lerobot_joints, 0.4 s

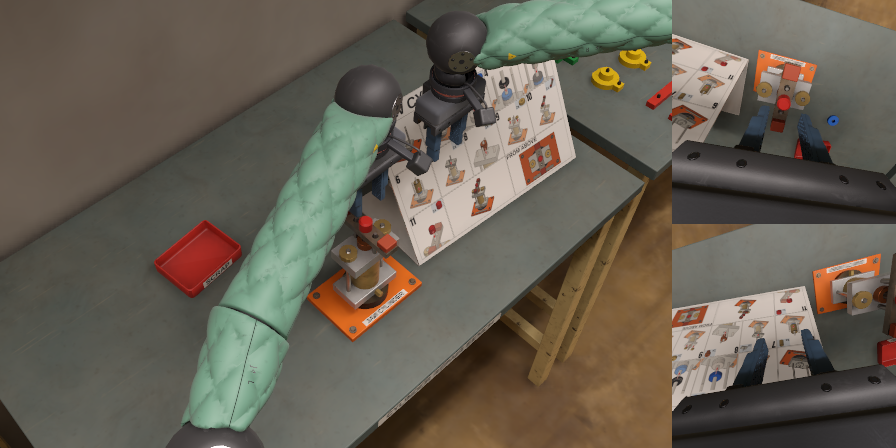R joints -26 136 41 107 -50 83 -129, 680 -298 1111, 0 0 -100, 17 98 0, 44. L joints 113 15 -83 89 -68 102 -112, 706 -122 1123, 0 0 -100, 16 99 0, 38. Torso joints 455. Base. Camera 257 503 2060, 39 -47 -79, -79 -61 -2
{"right_j1.pos": -25.9, "right_j2.pos": 136.2, "right_j3.pos": 40.9, "right_j4.pos": 106.5, "right_j5.pos": -49.8, "right_j6.pos": 83.4, "right_j7.pos": -129.2, "right_grip.pos": 40, "left_j1.pos": 112.9, "left_j2.pos": 15.0, "left_j3.pos": -83.3, "left_j4.pos": 88.9, "left_j5.pos": -67.8, "left_j6.pos": 102.3, "left_j7.pos": -111.8, "left_grip.pos": 34, "t1.pos": 455.0, "forward.pos": 0.0, "left.pos": 0.0, "turn_left.pos": 0.0}

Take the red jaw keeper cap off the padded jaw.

{"right_j1.pos": -25.9, "right_j2.pos": 136.1, "right_j3.pos": 40.9, "right_j4.pos": 106.6, "right_j5.pos": -49.8, "right_j6.pos": 83.3, "right_j7.pos": -129.2, "right_grip.pos": 40, "left_j1.pos": 110.4, "left_j2.pos": 15.7, "left_j3.pos": -84.3, "left_j4.pos": 91.5, "left_j5.pos": -70.0, "left_j6.pos": 100.2, "left_j7.pos": -111.3, "left_grip.pos": 34, "t1.pos": 455.0, "forward.pos": -0.1, "left.pos": -0.1, "turn_left.pos": 0.0}
